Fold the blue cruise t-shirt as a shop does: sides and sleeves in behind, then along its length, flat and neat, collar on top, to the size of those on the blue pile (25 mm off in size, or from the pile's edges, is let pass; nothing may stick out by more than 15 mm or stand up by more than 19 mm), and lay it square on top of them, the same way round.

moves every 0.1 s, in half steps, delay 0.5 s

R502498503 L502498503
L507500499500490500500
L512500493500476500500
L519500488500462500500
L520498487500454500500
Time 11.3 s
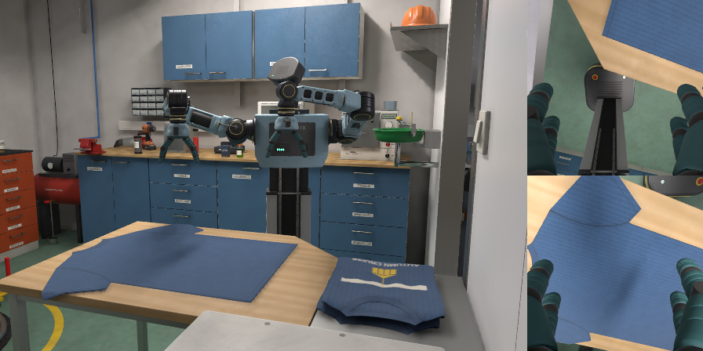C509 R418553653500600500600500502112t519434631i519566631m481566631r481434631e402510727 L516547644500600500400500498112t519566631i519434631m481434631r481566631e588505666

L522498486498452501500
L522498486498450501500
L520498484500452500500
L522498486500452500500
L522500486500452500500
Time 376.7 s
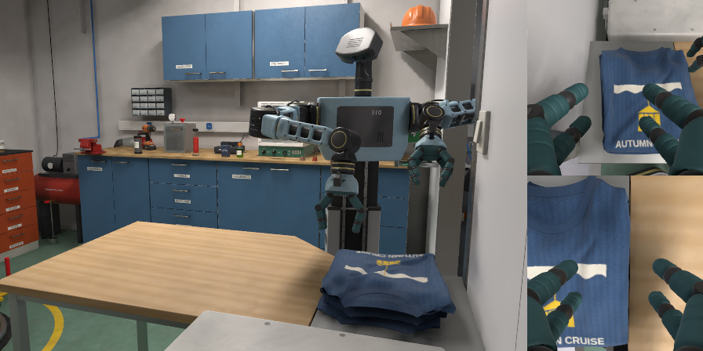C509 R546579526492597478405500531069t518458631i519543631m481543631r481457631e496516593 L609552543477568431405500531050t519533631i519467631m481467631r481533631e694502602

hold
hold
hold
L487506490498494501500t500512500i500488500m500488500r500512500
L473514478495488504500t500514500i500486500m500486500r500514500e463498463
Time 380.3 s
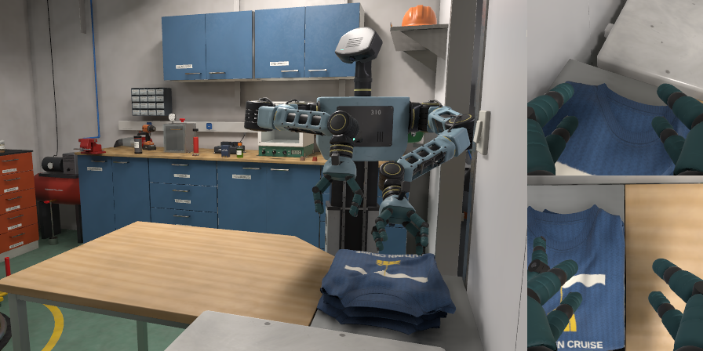C509 R543569524489594468405500531069t518458631i519543631m481543631r481457631e494511594 L578584501491558419401488503077t519547631i519453631m481454631r481547631e646523581

Lt500509499r500507499
Lt500508499r500506499
Lt500507499r500504500
Lt500507499r500504500
Lt500507499r500503500
Lt500507499r500504500
Lt500505499r500504500
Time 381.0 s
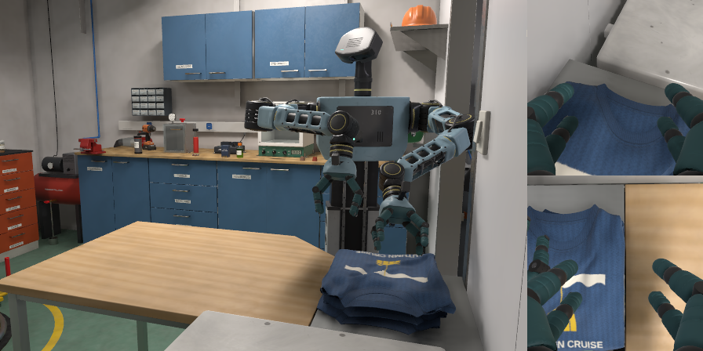C509 R543569524489594468405500531069t518458631i519543631m481543631r481457631e494511594 L578584501491558419401488503086t519556632i519453631m481454631r481553631e646523581

Lr500504500
Lr500504499
Lr500504499
Lr500504499
L502504493r500504499
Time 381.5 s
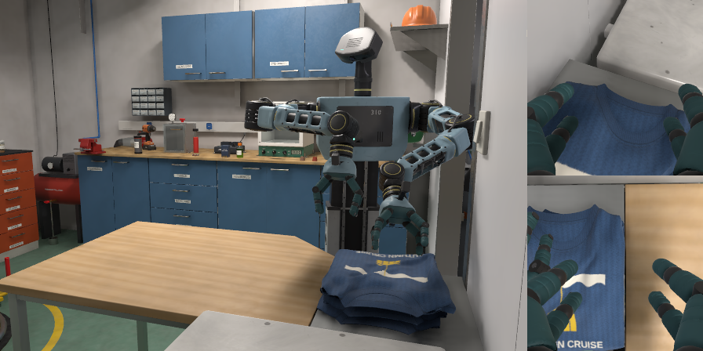C509 R543569524489594468405500531069t518458631i519543631m481543631r481457631e494511594 L578584501491558419401488503098t519568630i519453631m481454631r481559631e646523581

L504514476r500504499
L505524461500500503500
L507530451r500503499
L507532451r500503499
L510532451498500501500r500503499
L510530454r500503499
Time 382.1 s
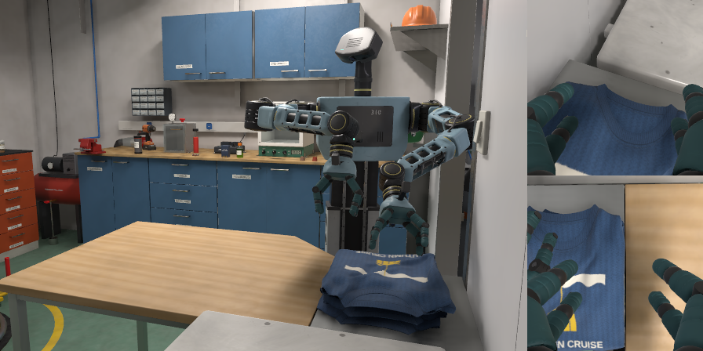C509 R543569524489594468405500531069t518458631i519543631m481543631r481457631e494511594 L578585500491558419401488503101t519571630i519453631m481454631r481567630e645523581

L512528457497500502500r500503499
L517524464r500503499
L522520470r500503499
L528514478
L530510484
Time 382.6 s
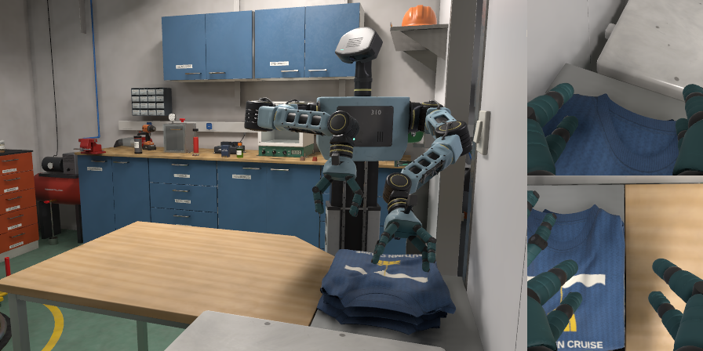C509 R543569524489594468405500531069t518458631i519543631m481543631r481457631e494511594 L579591490490558419401487503101t519571630i519453631m481454631r481571628e639529582

L534508488
L537506492
L538508493
L538506493
L538506493
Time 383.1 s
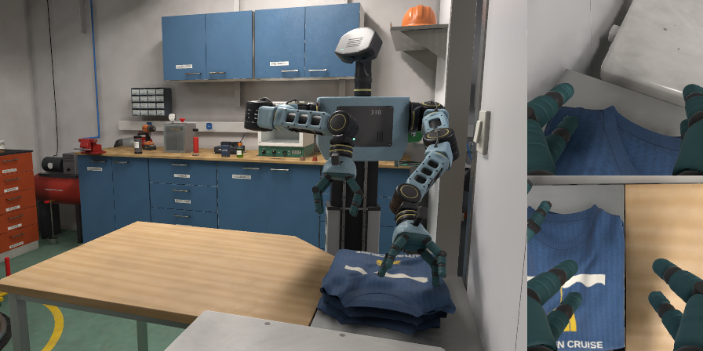C509 R543569524489594468405500531069t518458631i519543631m481543631r481457631e494511594 L583596483490557418401486503101t519571630i519453631m481454631r481575627e631534584

L536506494
L530504497
L520502500
hold
hold
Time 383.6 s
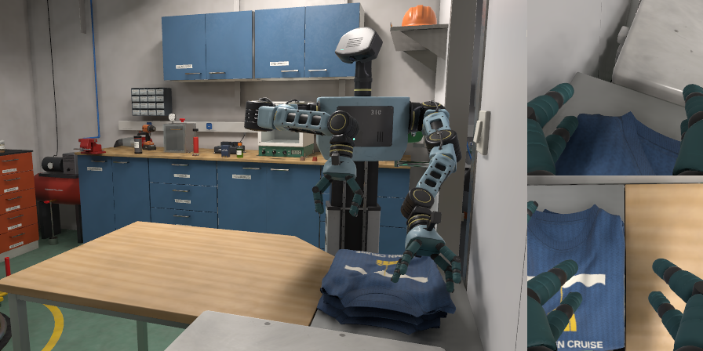C509 R543569524489594468405500531069t518458631i519543631m481543631r481457631e494511594 L589598480490557418401486503101t519571630i519453631m481454631r481576627e633535584

hold
hold
hold
L503496508
hold
